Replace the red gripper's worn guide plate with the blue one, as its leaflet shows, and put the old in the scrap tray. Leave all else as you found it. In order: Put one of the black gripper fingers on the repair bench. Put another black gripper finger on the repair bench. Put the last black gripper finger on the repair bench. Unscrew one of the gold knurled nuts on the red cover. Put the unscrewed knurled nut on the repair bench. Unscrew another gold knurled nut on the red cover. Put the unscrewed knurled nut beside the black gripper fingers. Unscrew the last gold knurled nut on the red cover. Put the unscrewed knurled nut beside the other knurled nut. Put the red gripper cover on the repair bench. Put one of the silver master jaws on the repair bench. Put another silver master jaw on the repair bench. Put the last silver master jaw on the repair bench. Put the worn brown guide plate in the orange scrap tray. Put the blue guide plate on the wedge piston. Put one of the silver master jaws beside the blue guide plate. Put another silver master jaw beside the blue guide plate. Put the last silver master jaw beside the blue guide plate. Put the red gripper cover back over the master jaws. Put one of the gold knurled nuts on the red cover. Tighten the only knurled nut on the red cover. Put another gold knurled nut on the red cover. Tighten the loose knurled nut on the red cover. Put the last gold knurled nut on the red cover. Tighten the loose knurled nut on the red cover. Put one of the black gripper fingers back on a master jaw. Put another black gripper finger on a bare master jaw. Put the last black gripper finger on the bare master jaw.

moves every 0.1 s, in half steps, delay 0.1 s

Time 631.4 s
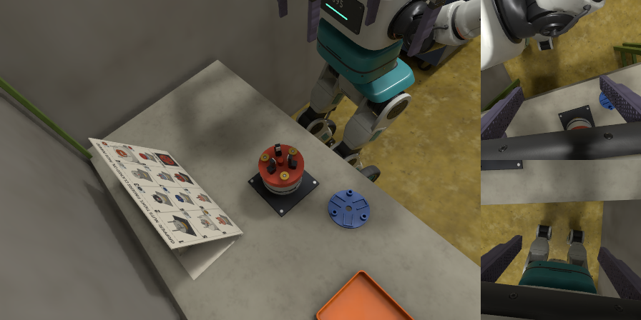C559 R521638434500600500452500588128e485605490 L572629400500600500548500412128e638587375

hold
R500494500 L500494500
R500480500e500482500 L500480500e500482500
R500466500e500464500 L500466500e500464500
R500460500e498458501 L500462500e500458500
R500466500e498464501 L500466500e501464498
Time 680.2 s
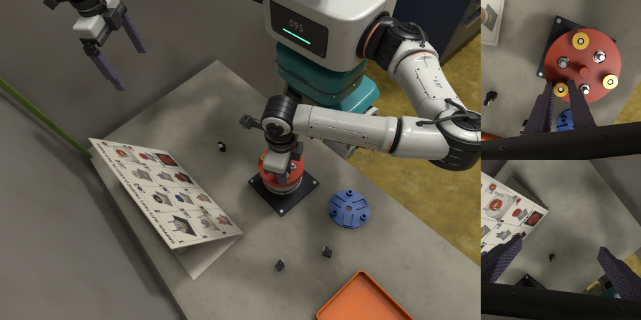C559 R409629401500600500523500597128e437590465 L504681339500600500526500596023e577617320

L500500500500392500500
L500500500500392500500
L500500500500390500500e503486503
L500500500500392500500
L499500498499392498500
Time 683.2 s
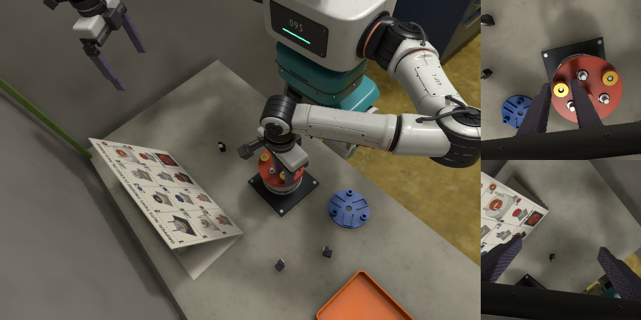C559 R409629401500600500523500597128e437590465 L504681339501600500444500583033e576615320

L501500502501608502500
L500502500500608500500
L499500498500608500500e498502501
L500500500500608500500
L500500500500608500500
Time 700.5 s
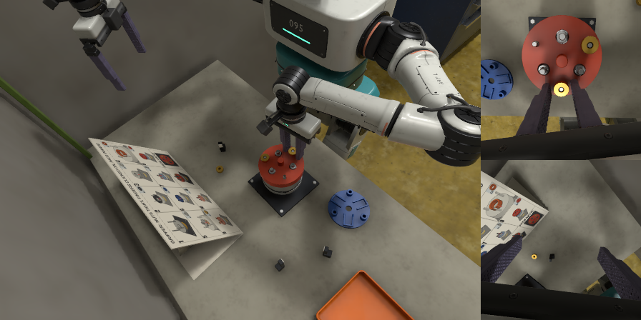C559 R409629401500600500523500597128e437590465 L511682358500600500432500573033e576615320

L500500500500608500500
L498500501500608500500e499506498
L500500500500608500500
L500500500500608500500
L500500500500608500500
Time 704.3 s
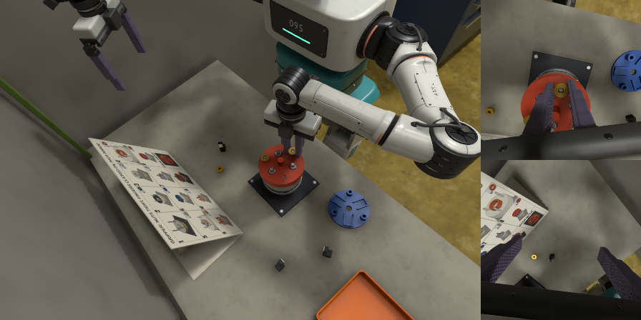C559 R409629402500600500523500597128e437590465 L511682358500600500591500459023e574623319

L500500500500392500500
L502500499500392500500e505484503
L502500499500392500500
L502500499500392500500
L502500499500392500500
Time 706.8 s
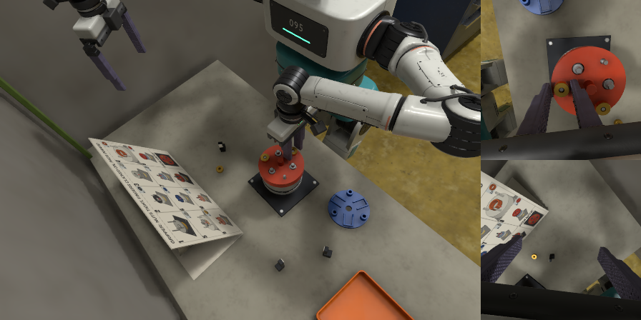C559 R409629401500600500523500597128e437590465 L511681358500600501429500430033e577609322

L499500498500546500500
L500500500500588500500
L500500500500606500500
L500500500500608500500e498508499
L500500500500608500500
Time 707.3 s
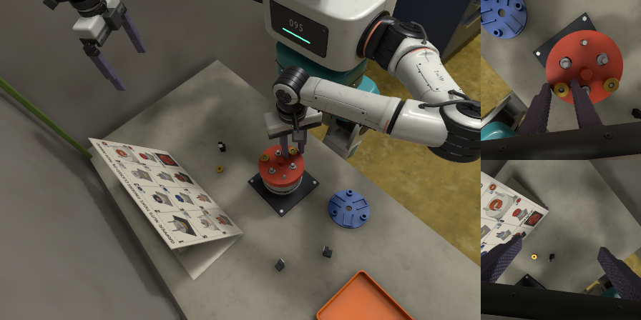C559 R409629401500600500523500597128e437590465 L511681358500600500401500489033e577612321

L500500500500608500500
L500500500500608500500
L500500500500608500500e499506498
L500500500500608500500
L500500500500608500500
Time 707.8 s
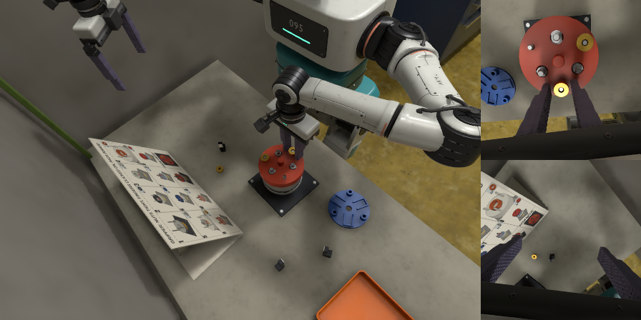C559 R409629401500600500523500597128e437590465 L511681358500600500440500580033e576615320

L500500500500608500500
L500500500501608502500
L500500500502608499500e501508498
L500500500500608500500
L500500500500608500500
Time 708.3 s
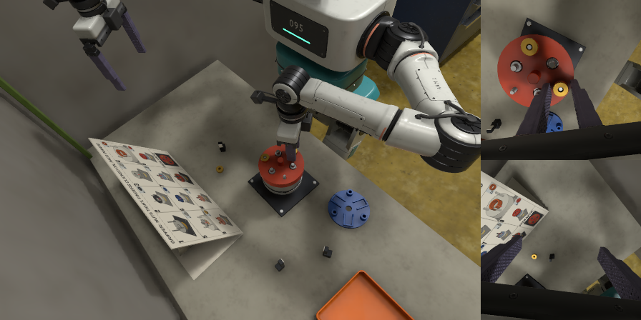C559 R409629401500600500523500597128e437590465 L511681358500600500539500592033e576618319

L500500500500608500500
L500500500500608500500e499508498
L500500500500608500500
L500500500500608500500
L500502500500608500500e499510498
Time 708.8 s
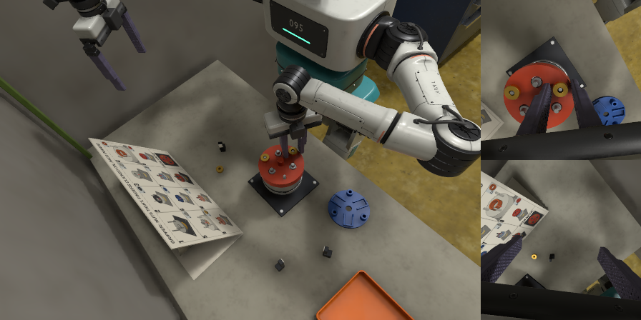C559 R409629401500600500523500597128e437590465 L511681358500600500599500513033e575621319

L500500500500608500500
L500500500499608498500
L500500500499608498500e496504499
L500500500500608500500
L500500500500608500500
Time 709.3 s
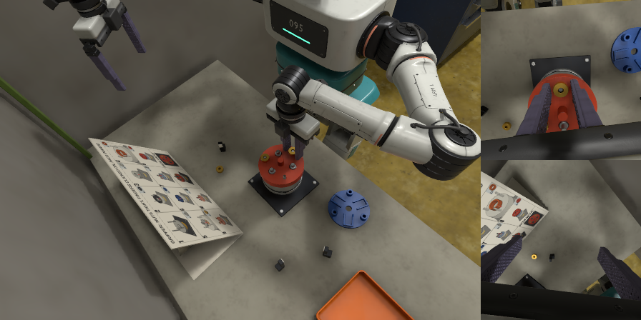C559 R408629401500600500523500597128e437590465 L511681358500600500561500421033e574624318

L500500500500608500500
L500500500500608500500e496504501
L500500500500600500500
L500500500500562500500
hold
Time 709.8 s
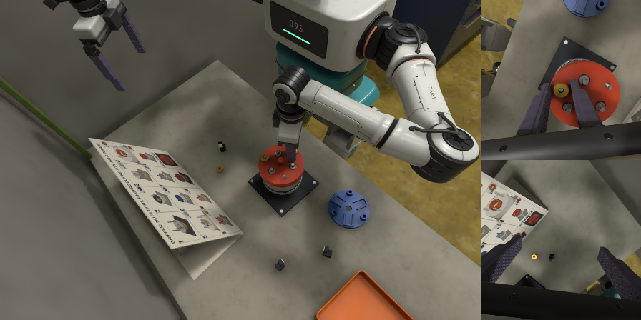C559 R409629401500600500523500597128e437591465 L511681358500600500470500405033e574626318

hold
L500500500500500500467
hold
hold
hold
hold
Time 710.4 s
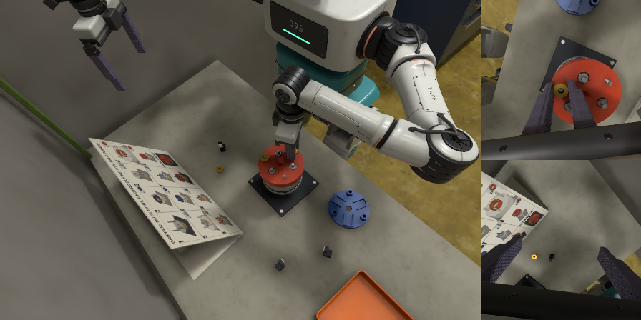C559 R409629401500600500523500597128e437591465 L511681358500600500466500406024e574626318

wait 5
L501500502
hold
hold
L501500502500454500500
L501500502500408500500
L501500502500392500500e501488502
L501500502500392500500
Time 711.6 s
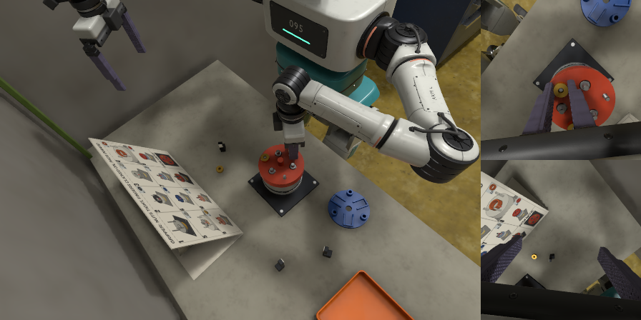C559 R409629401500600500523500597128e437591465 L511681358500600500500500400023e574626318

L501500502500392500500
L501500502500392500500e502488501
L502500499500392500500
L502500499500392500500
L502500499500392500500
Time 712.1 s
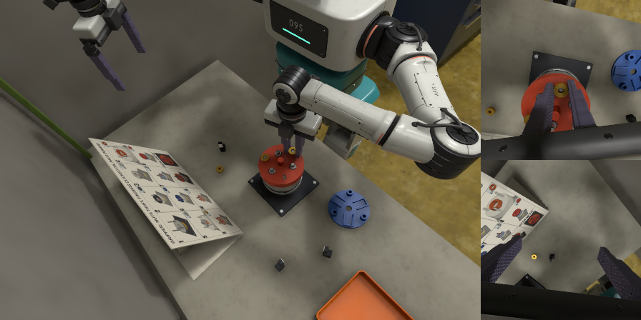C559 R408629401500600500523500597128e437590465 L511681358500600500586500450023e575623319

L502500499500392500500e503484503
L502500499499392498500
L502500499500390500500
L502500499500390500500
L502500501499392498500
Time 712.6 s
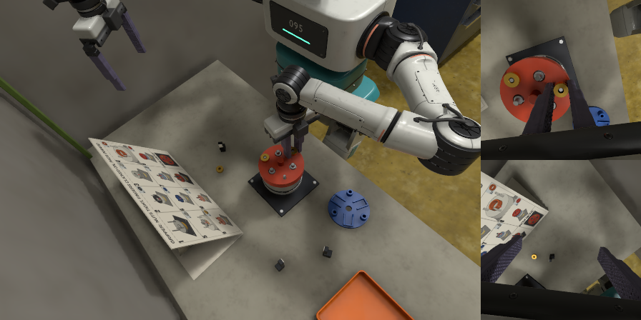C559 R408629401500600500523500597128e437591465 L511681358500600500587500549023e575620319

L504500501500392500500e503484503
L504500501500392500500
L504500501499392498500
L504500501501392498500
L504500501502392499500e503484505
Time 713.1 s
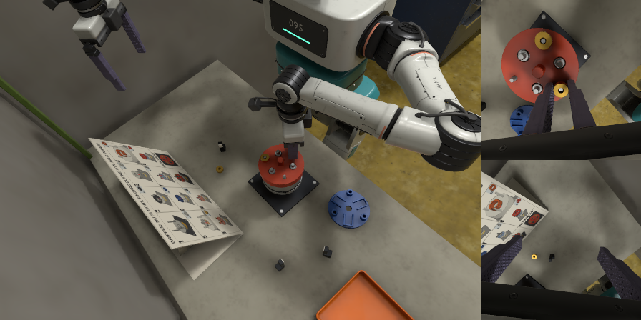C559 R408629401500600500523500597128e437590465 L511681358500600500501500600023e576617319

L504500501500392500500
L502500501499392498500
L502500501501392498500
L503500503502392499500
L503500503500392500500e503486503
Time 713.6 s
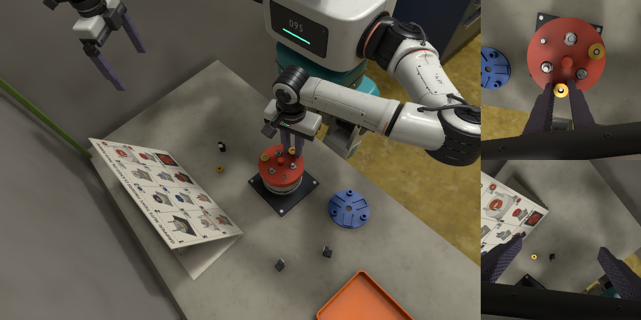C559 R409629401500600500523500597128e437590465 L511681358500600500415500552023e576614320

L503500503500392500500
L503500503500392500500
L503500503502392499500e503484505
L502500501500400500515
L502500501500438500510
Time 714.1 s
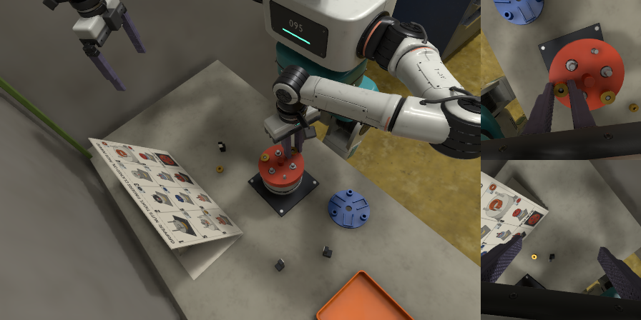C559 R408629401500600500523500597128e437590465 L511681358500600500417500444023e577610321

hold
hold
L500498500500508500500
L498500501500546500500
L498500501500588500500
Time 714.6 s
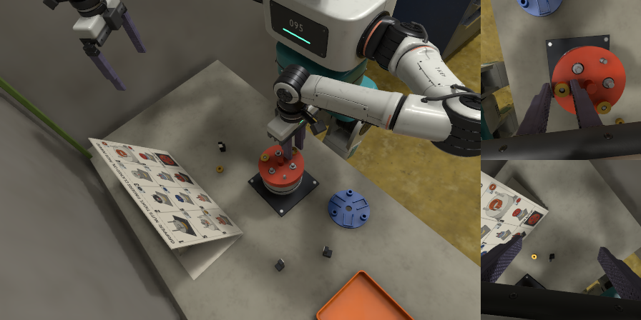C559 R409629401500600500523500597128e437590465 L512681358500600500427500432033e577609322

L500500500500604500500e499512496
L500500500500608500500
L500500500500608500500
L500500500500608500500e499512496
L499500498500608500500
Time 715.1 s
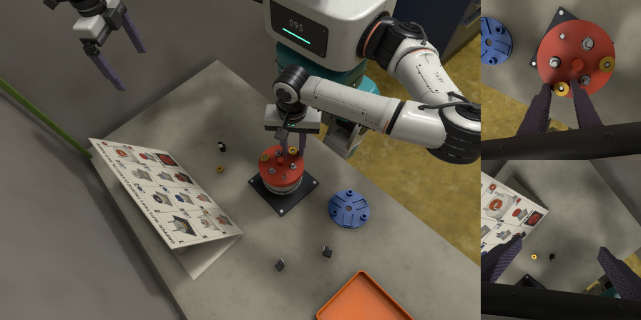C559 R409629401500600500523500597128e437590465 L511681358500600500402500520033e576613321

L500500500500608500500
L500500500500608500500e499508498
L500500500500608500500
L500500500500608500500
L500500500500608500500
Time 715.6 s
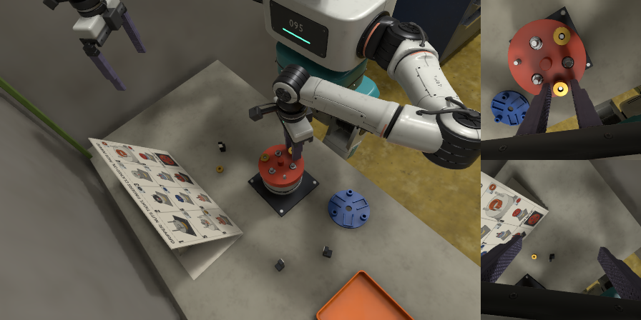C559 R409629402500600500523500597128e437590465 L511681358500600500478500597033e576616320

L500500500500608500500e499508498
L500500500502608499500
L500500500502608499500
L500500500500608500500e499508498
L500500500500608500500
